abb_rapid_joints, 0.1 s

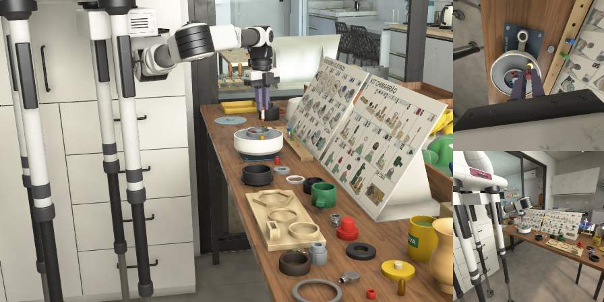R joints 94 104 -83 132 -75 85 122, 558 -153 145, 1 0 -100, 99 12 1, 12. Torso joints 613. Base. Camera -273 -1662 527, 40 87 -29, 90 -43 -3
MoveAbsJ [93.5,104.4,-82.9,131.7,-75.1,85.3,121.8], vmax, fine, tool0;
g_MoveTo 12.4;
Set_torso [612.6];
Set_base [0.0,0.0,0.0];

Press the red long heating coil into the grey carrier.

MoveAbsJ [101.1,102.8,-81.4,135.6,-75.1,86.8,114.3], vmax, fine, tool0;
g_MoveTo 6.9;
Set_torso [611.2];
Set_base [-0.2,0.0,0.0];
